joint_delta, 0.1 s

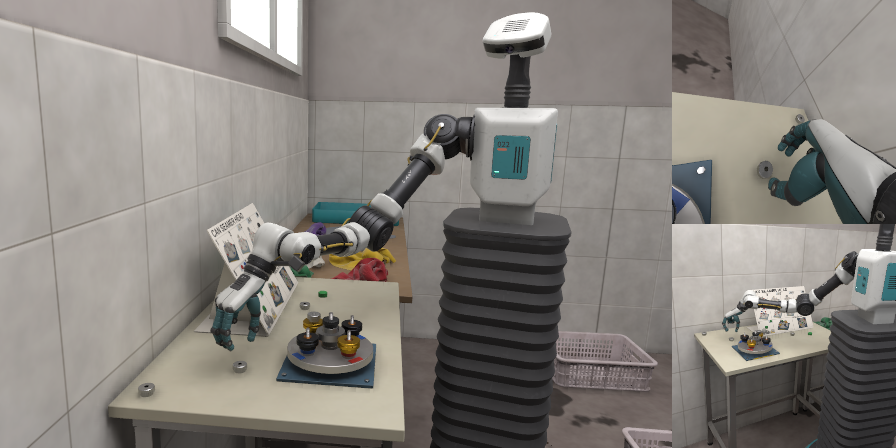R joints 32 27 62 14 -60 14, 574 -497 921, 0 0 -100, 91 -41 0, 41, tips 15 19 124, 23 74 125, 6 74 125, -10 40 66, -21 39 59. Torso joints 450. Base. Camera 1445 43 1379, -92 -35 -20, -36 93 2

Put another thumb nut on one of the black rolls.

R499497491498511499501t499500500m500500500l500500500 B500500500
